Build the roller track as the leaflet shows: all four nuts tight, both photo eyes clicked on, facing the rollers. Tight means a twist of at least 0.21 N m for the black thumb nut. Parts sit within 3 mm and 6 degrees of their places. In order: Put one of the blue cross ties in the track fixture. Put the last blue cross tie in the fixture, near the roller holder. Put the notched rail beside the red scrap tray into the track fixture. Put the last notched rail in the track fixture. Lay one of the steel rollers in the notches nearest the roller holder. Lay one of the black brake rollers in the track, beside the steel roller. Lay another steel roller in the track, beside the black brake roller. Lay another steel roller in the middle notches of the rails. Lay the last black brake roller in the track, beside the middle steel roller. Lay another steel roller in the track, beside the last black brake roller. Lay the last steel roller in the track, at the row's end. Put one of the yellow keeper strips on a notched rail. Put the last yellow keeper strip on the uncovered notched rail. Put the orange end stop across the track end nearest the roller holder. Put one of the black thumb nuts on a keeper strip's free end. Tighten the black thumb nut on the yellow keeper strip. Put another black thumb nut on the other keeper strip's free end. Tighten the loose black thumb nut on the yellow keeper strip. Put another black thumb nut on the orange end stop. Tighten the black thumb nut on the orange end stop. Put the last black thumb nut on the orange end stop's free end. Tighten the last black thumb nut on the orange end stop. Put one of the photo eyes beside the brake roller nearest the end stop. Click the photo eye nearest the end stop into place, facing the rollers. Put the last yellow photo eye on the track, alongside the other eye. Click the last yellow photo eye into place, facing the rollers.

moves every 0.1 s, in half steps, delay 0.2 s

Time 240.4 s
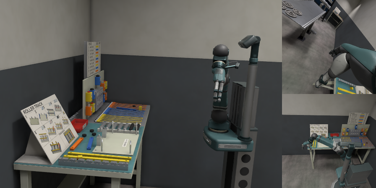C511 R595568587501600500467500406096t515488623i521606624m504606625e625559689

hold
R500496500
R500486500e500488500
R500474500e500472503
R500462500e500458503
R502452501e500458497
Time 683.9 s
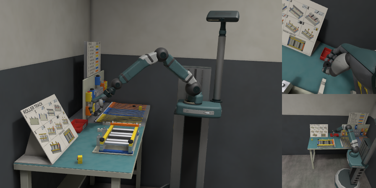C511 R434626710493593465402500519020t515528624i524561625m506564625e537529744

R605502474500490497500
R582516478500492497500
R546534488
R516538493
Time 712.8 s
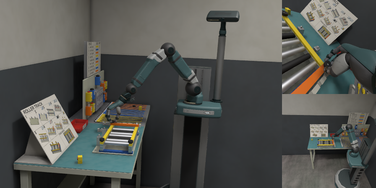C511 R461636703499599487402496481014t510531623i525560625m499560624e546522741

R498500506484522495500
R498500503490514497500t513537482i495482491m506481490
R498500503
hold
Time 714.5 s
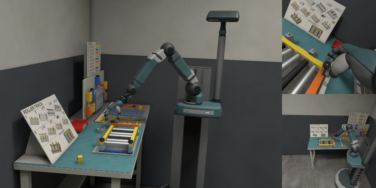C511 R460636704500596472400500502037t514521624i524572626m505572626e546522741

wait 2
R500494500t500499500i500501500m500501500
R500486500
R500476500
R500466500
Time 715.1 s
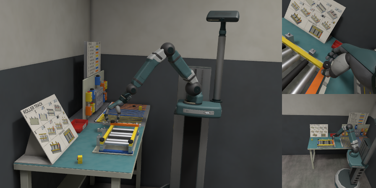C511 R460635704500596472400500502037t515521624i524573626m506572626e546521741

R502458501
R502456501
R500470500
hold
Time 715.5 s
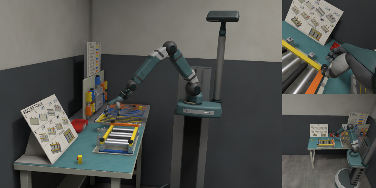C511 R460628704500596472400500502038t515520624i524573626m506573626e549519743

hold
hold
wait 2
B497500494
B493500484
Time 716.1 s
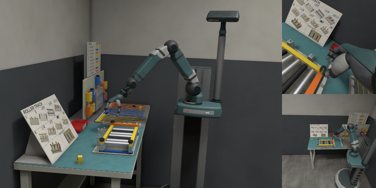C511 R460625704500596472400500502038t515520624i524573626m506573626e551517743

B487500471
R500498503 B482501460
R500498503 B477501449
B474501441
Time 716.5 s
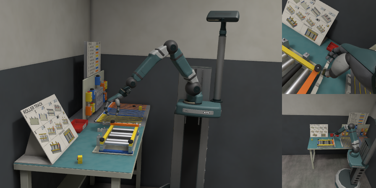C511 R458626712499596472400500506038t515520624i524573626m506573626e551517748

R500500503 B470502433
B467502425
B464503421
B463503419
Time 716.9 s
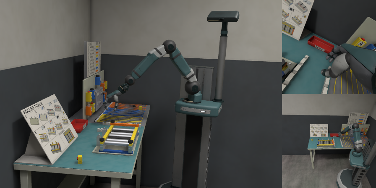C511 R453625746494596473402500522038t515520624i524573626m506573626e550517766

B462503416
B462503418
B463503420
B466503425
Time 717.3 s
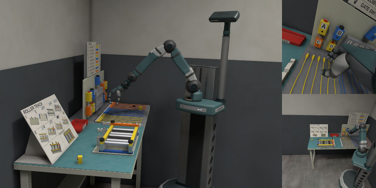C511 R455625795488596475410500544038t515520624i524573626m506573626e554517792

B468502430
B471502438
B475502446
R500500500 B480501455
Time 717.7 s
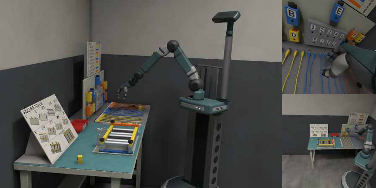C511 R467625839483596478422500563038t515520624i524573626m506573626e564517815

B485501467
B490501478
R500500500
R500500497
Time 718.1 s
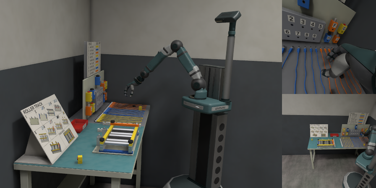C511 R479625864480596480431500572038t515520624i524573626m506573626e572517828

hold
hold
hold
hold
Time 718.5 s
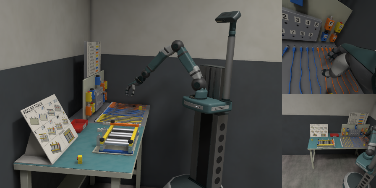C511 R481625867479596481432500573038t515520624i524573626m506573626e573517829

hold
R506500518505496497500
R513498538511492493500
R522498569517486485500
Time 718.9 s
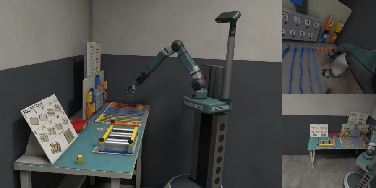C511 R481625867479596481432500573038t515520624i524573626m506573626e573517829

R528498589522482482500
R532504600523478480500
R533512596522480479500
R525540571515484484500
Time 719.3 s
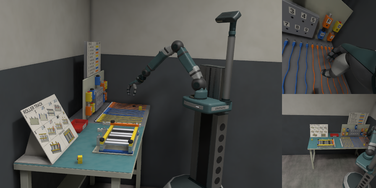C511 R485625880489599490426499567038t515520624i524573626m506573626e573518834

R516566544509490492500
R508570519505496497500
R504556508
R502530501
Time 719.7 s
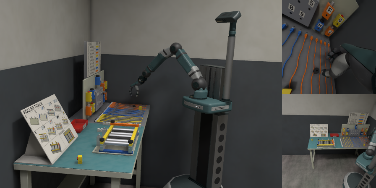C511 R491633895501600500419500558038t515520624i524573626m506573626e570523841

hold
hold
hold
hold
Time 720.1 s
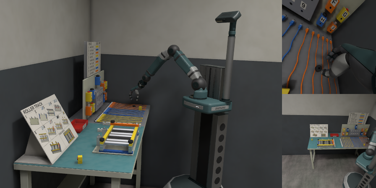C511 R491640896501600501418500558038t515520624i524573626m506573626e568527844

R500532500
R501560498
R501572498
R498560499
R501540498
